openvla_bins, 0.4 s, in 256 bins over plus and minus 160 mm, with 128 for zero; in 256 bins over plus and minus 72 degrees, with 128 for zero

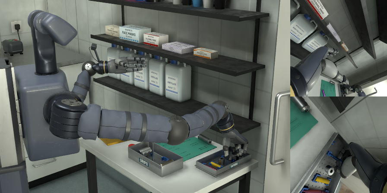R 340 255 1627, -6 99 -8, 79 10 60, 1, tips 18 34 107, 19 56 108, 6 44 67, -10 42 59, -21 41 54. L -44 -153 1908, 78 10 -62, -62 27 -74, 96, tips 15 12 123, 21 -106 124, 4 -106 125, -13 -107 122, -28 -104 102. Camera 1589, -2 -94 -33

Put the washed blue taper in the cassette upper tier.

128 126 128 128 128 128 11 128 128 128 128 130 128 128 128 128 128 128 128 128 128 128 128 128 128 128 128 128 255 128 128 128 128 128 128 128 128 128 128 128 128 128 128 128
